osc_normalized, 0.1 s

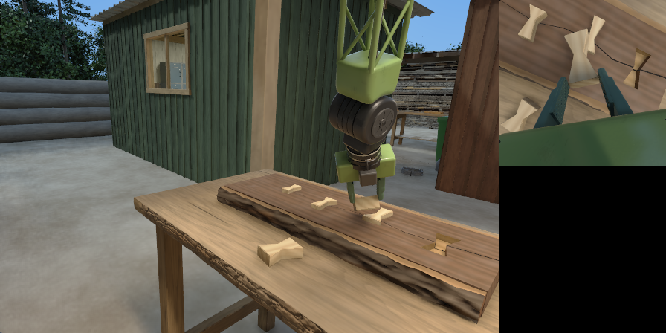R 965 -137 1009, 53 -20 -83, 1 -97 24, 51. Base. Camera 256 -12 1245, 95 21 -25, 22 -97 3

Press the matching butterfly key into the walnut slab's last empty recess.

[-0.017, -0.089, -0.010, 0.006, -0.067, -0.096, 0.22, 0.000, 0.000, 0.000]
